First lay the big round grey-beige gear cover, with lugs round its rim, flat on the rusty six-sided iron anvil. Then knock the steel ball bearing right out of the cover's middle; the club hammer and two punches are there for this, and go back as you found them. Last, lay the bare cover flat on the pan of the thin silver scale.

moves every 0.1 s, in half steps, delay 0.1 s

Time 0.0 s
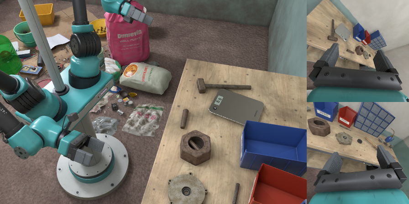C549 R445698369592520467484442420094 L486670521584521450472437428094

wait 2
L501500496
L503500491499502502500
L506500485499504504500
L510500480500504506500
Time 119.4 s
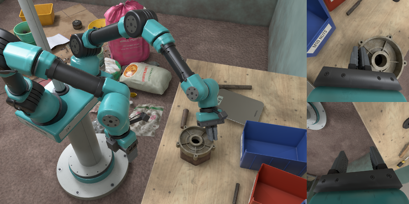C549 R467706374506599490576489436060 L548730404513572431402499481006

L513468524500496500500
L522462544500492500500
L535466566499486502500
L548474584499484502500
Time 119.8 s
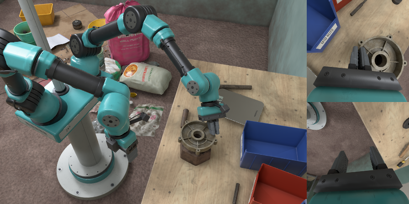C549 R467706373506599490576489436060 L551725410515572432403499477006

L556486591499484502500
L560496592501482503500
L567504591501482503500
L571506586500482500500
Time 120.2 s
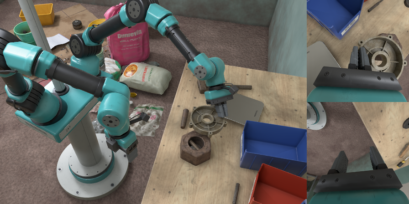C549 R467706373506599490576489436060 L562722429523572434406499465006

L576512583500482500500
L578516578500482500500
L581526575500482500500
L581532568500482500500
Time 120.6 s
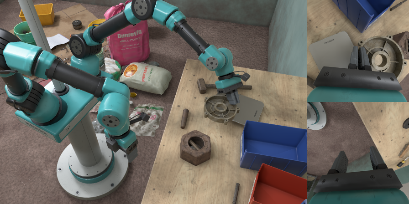C549 R467706374506599490576489436060 L579724447532572438412499453006

L581538564500482500500
L580540560500482500500
L571538550500484500500
L556532540499488502500
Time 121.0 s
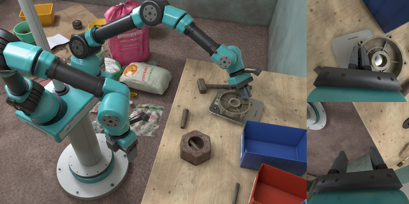C549 R467706374506599490576489436060 L596732461540572443419500442006

L536520524497492501500
L515506510
L501500503500500500500
hold
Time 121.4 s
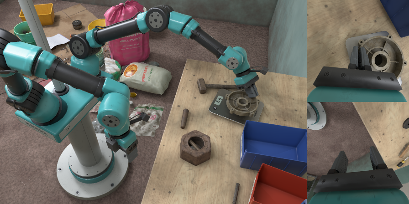C549 R467706373506599490576489436060 L605737467543572446423499437006

hold
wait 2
L499498497
hold
hold
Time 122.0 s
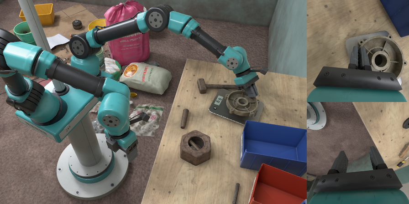C549 R467706373506599490576489436060 L604737467543572446422499437006

hold
L500506500498500499500
L500514500499500497500
L500518500501500498500
L498518499501500498500
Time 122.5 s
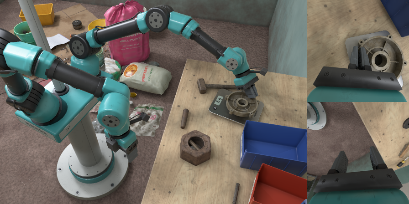C549 R467706374506599490576489436060 L605739467544571446422500437006

L498516499
L500512500500500500522
L500506500500500500500
hold
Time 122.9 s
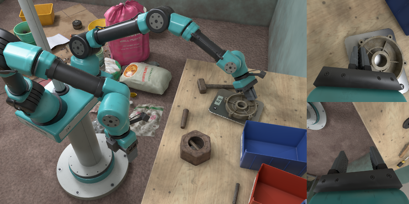C549 R467706374506599490576489436060 L605742467545571446422502437006

hold
hold
hold
hold
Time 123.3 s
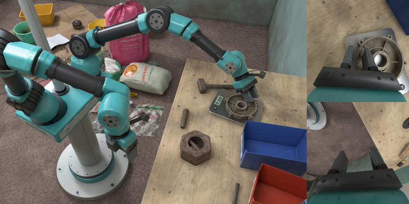C549 R467706374506599490576489436060 L604742467545571446422502437028

hold
L500484500
L497466501
L485450505
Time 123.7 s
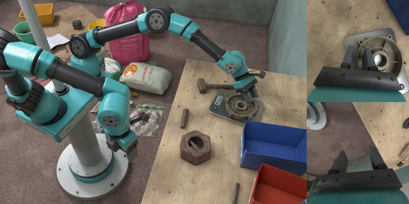C549 R467706374506599490576489436060 L604741467545571446422502437028

L471444510500502500532
L453440519501504503500
L437442526501506503500
L427440531501506503500
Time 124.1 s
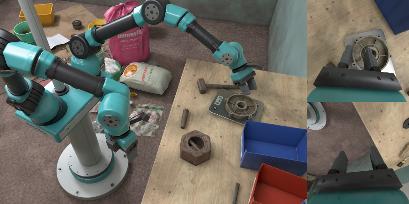C549 R467706373506599490576489436060 L598730469544571446422501438040

L422440533500506504500
L424444532500506504500
L429448531500506504500
L440456525501506503500
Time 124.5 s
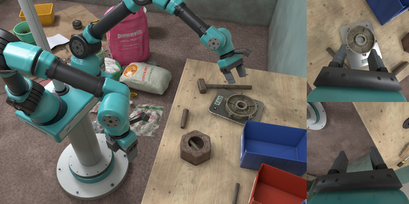C549 R467706374506599490576489436060 L582717476541572444419500441060

L454466519
L476484508
L492494504499502502500
hold
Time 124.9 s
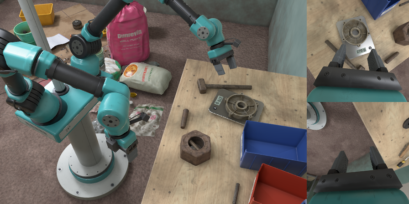C549 R467706374506599490576489436060 L572710480539573443418500443060

hold
hold
hold
hold
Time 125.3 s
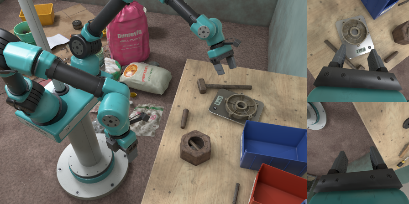C549 R467706374506599490576489436060 L572710480537573443417499444060

hold
hold
hold
hold
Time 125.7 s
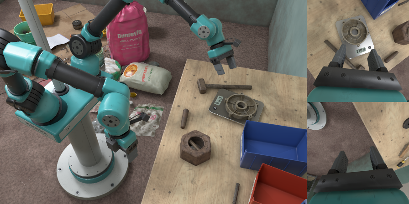C549 R467706374506599490576489436060 L572710480537573443417499444060

hold
hold
hold
hold
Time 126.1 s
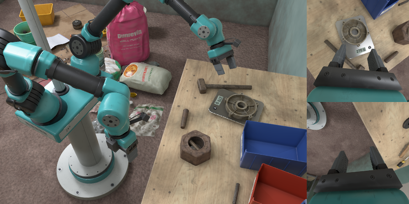C549 R467706374506599490576489436060 L572710480537573443417499444060

done
